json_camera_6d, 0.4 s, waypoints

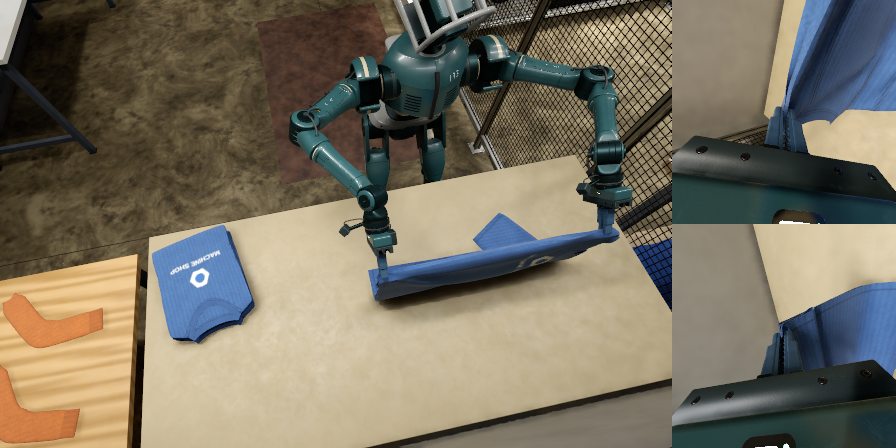R 128 131 970, 17 95 27, -10 -26 96, 4. L 742 14 995, 17 95 27, -10 -26 96, 5. Base. Camera 2015, -5 -44 -90
{"right": {"position": [0.128, 0.131, 0.970], "rotation": [-0.980, 0.191, -0.050, -0.099, -0.258, 0.961], "gripper": 0.004}, "left": {"position": [0.742, 0.014, 0.995], "rotation": [-0.980, 0.190, -0.054, -0.102, -0.255, 0.961], "gripper": 0.005}, "base": [0.000, 0.000, 0.000]}

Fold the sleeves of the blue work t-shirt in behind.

{"right": {"position": [0.126, 0.127, 0.984], "rotation": [-0.981, 0.188, -0.056, -0.105, -0.262, 0.959], "gripper": 0.001}, "left": {"position": [0.742, 0.008, 1.011], "rotation": [-0.980, 0.190, -0.051, -0.103, -0.272, 0.957], "gripper": 0.000}, "base": [0.000, 0.000, 0.000]}
